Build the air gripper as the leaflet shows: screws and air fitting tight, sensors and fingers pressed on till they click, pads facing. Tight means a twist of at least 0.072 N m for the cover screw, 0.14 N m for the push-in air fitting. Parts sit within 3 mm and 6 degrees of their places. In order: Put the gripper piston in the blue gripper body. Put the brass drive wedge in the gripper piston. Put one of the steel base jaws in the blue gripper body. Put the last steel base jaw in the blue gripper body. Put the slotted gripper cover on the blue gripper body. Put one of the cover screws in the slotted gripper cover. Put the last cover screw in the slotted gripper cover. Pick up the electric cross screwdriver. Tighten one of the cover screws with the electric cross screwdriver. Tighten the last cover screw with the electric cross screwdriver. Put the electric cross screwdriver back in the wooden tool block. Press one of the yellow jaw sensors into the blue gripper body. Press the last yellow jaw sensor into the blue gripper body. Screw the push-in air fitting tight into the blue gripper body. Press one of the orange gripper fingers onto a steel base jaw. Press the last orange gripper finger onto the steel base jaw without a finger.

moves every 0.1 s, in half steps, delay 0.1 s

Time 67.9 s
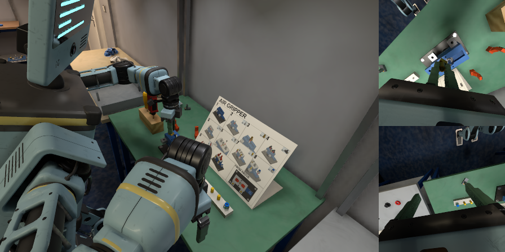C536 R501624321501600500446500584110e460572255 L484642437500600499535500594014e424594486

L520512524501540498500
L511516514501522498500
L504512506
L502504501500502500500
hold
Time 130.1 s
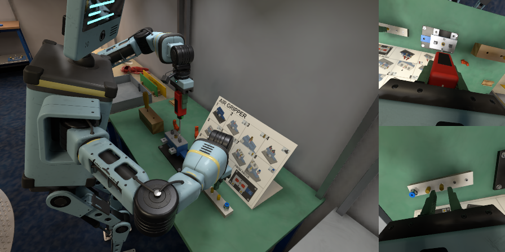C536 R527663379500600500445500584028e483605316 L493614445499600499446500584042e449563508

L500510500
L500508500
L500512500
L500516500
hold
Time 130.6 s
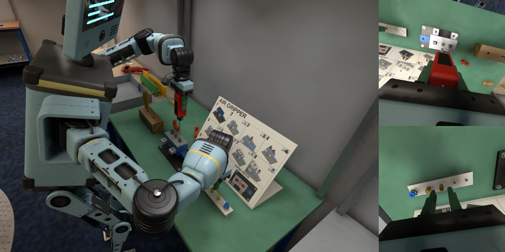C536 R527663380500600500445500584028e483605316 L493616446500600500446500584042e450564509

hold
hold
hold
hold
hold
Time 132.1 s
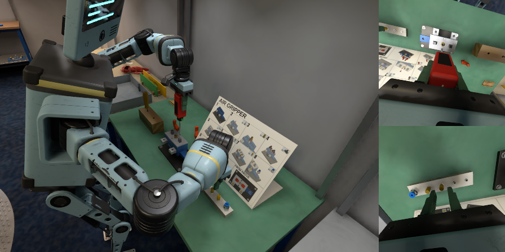C536 R527663379500600500445500584028e483605316 L493616446500600500446500584042e450564509

hold
hold
hold
hold
hold
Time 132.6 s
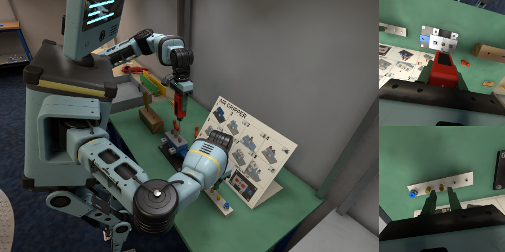C536 R527663379500600500445500584028e483605316 L493616446500600500446500584042e450565509

hold
L500512500
hold
hold
L501512498
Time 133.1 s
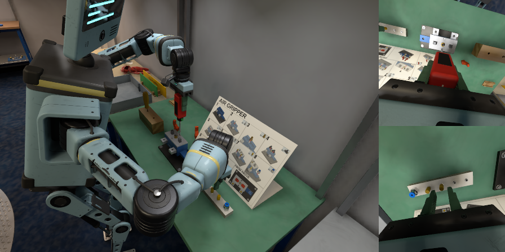C536 R527663379500600500445500584028e483605316 L493617446500600499446500584042e450565509

hold
hold
L500510500
hold
hold
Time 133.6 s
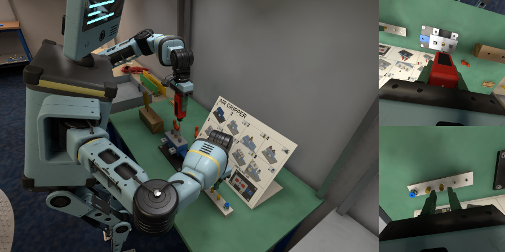C536 R527663379500600500445500584028e483605316 L493617446500600500446500584042e450565509

L500512500
hold
hold
hold
hold
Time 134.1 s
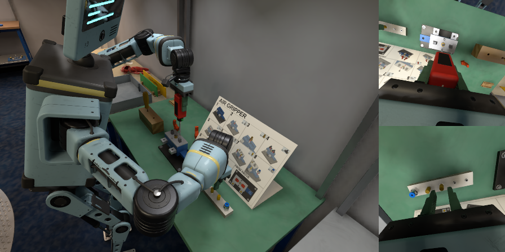C536 R527663379500600500445500584028e483605316 L493617445500600500444500583042e450565509

L500504500
L500498500499504502500
L500494500499502502500
L498490499500498500500
L498480499
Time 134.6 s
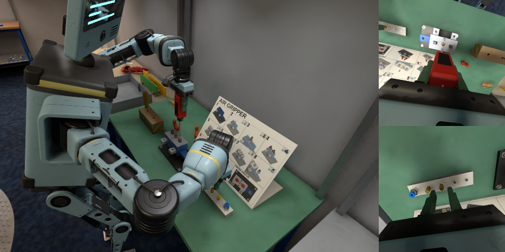C536 R527663380500600500445500584028e483605316 L493617446499600499444500583042e450565509

L497468503500504500500e493480497
L485464517499518502500e486480516
L470462537500536500500
L449464563500558500500
L432476581500576500500
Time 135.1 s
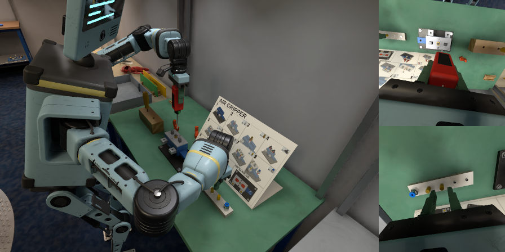C536 R527663379500600500445500584028e483605316 L489608451500600500461500592042e447561513

L426488589499584502500e454516600
L424496588499586502500e447518597
L425506587501586503500
L425514587502586501500
L427526587500584500500
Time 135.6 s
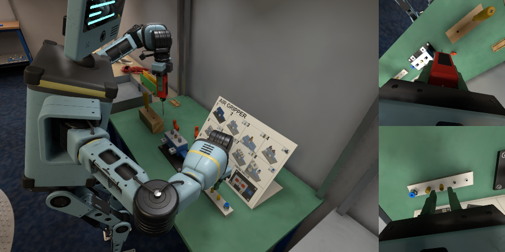C536 R527663379500600500445500584028e483605316 L469607474499600500537500593042e435565538

L431538583499580502500e430548580
L443548566501566503500
L459550545501546503500
L478544525501526503500
L493530510
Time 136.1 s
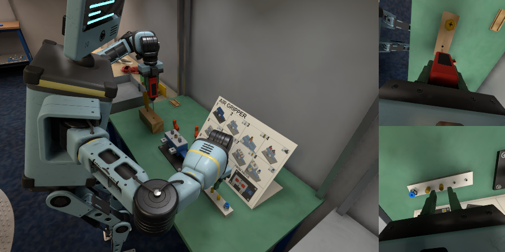C536 R527663380500600500445500584028e483605316 L454619492499600500582501557042e419578557

L499514502500502500500
L500504500
hold
hold
L499510502
L499520502
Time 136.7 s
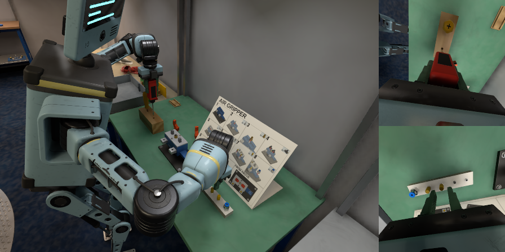C536 R527663380500600500445500584028e483605316 L454622492499600500583500555042e418581558

L499524502
L502524501
L500524500
L500518500
L500510500
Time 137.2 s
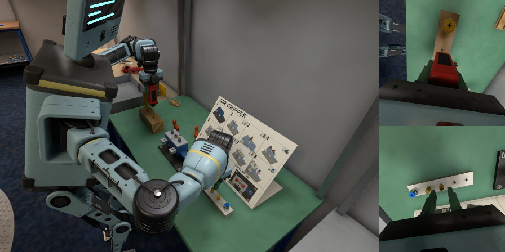C536 R527663380500600500445500584028e483605316 L454628493499600500583501555042e418584559

hold
hold
hold
L500508500500500500504
L500520500
L500528500
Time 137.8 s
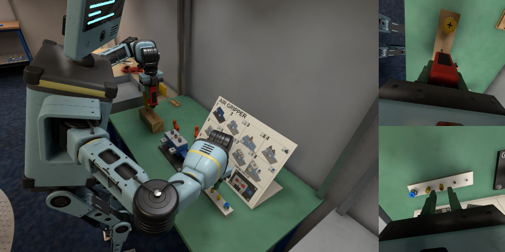C536 R527663380500600500445500584028e483605316 L454630493499600500583501555042e418586559

L500532500
L500532500
L500528500
L500520500
L500512500
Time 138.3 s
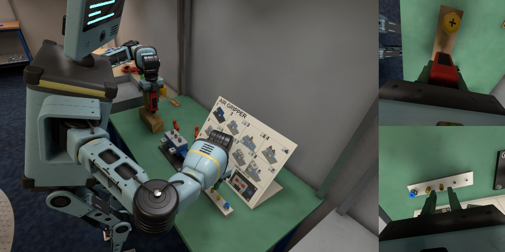C536 R527663380500600500445500584028e483605316 L454640493499600500583501555042e418591560

L500506500e501498498
Le501496498
hold
hold
L500498500501500498524
